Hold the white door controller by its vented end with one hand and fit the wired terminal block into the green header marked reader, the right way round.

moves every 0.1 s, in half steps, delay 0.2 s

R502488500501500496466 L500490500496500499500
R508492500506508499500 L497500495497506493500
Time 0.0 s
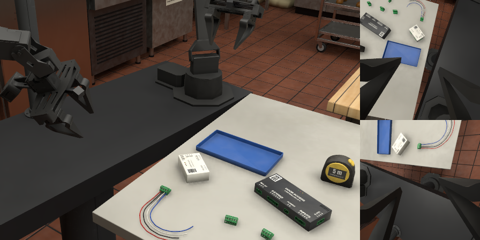C529 R453614455545586522484532407066 L527594523472587460417499556066

R518496500511520504500 L494512489495516485500
R531502499520534512500 L490524479493530474500
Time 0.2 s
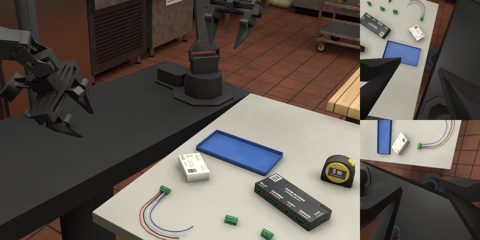C529 R453614455545586522484532407048 L527594523472587460417499556066

R544506497525544518500 L487534473493540466500
R546508496528550520500 L484538472494546460500
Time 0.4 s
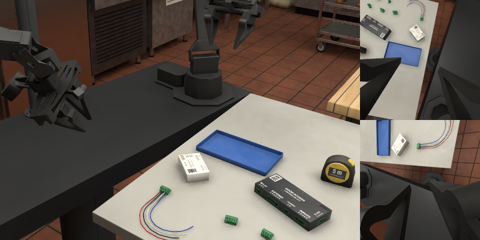C529 R454614455545587522478534409032 L527594522474588460420504559066

R548508496530552523500 L482538471493550458500
R548506494532554523500 L481536473493552458500
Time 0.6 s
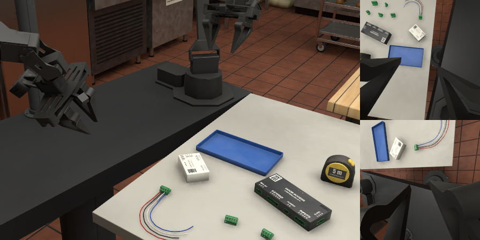C529 R457615454543587522466539415032 L526597520478589461427512568066

R548502494532556523500 L481532473493552458500
R548500494531556525500 L482530471493552456500
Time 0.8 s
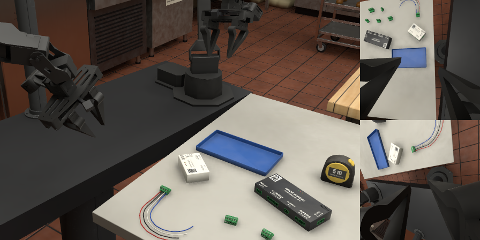C529 R460617454540588523451543424032 L525600518483591462439521576066

R550500495531556525500 L482528471493550456500
R550500495532554523500 L482528471491552455500
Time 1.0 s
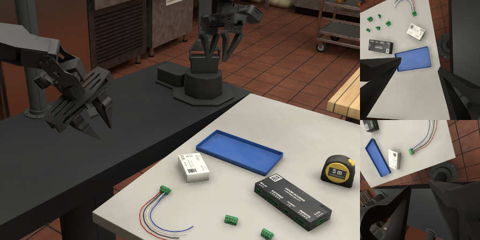C529 R463618453538589525437545436032 L524602516488592462453529583066

R550502495532554523500 L482528471491552455500
R550502495532556523500 L480530471491552455500
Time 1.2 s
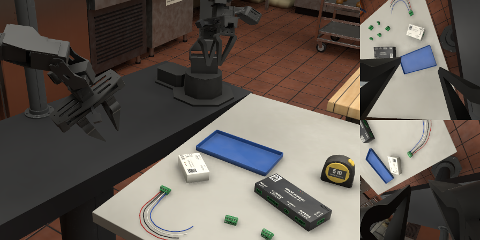C529 R466619453535590527425544450032 L522604514494592461468535588066

R550504496532556523500 L480528471493552456500
R552508497532556523500 L480528471493552456500
